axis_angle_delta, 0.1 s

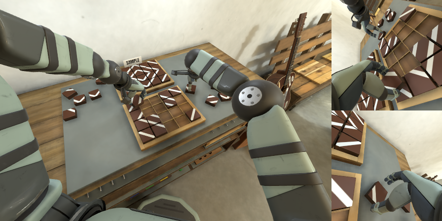R 680 -21 55, -1 -1 -100, 100 -10 -1, 65, tips 13 0 105, 20 78 106, 6 78 105, -8 34 55. L 505 209 84, -2 20 -98, -81 57 13, 45, tips 13 -9 105, 20 -67 105, 5 -67 105, -9 -36 47. Base. Camera 129 14 522, 61 10 -79, 17 -99 0

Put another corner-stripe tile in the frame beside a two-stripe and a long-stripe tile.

right position: 0.0 0.0 0.0; gripper: 6.5; thumb: 0.0 0.1 0.0; index: 0.0 0.0 0.0; middle: 0.0 0.0 0.0; ring: 0.0 0.0 0.0
left position: -1.1 -3.9 -0.1; rotation: 0.04 0.22 -0.97 10.9; gripper: 3.1; thumb: 0.1 -1.6 -0.2; index: -0.1 0.9 -0.1; middle: 0.0 0.9 -0.2; ring: 0.0 0.0 0.0
base: 0.0 0.0 0.0
